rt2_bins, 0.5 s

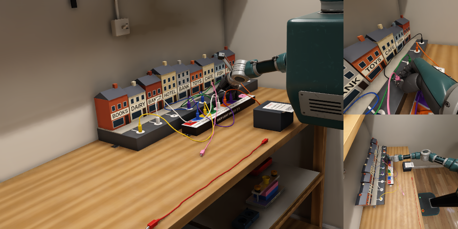R 728 -545 72, 71 15 -69, 21 -98 1, 0, tips 15 37 124, 16 57 126, 6 45 63, -10 43 55, -22 42 50. Base. Camera -221 846 550, 62 -71 -32, -77 -64 -8

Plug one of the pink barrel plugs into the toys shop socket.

0 127 128 125 124 127 128 254 128 130 127 128 128 128 128 128 128 128 128 128 128 128 128 128 128 128
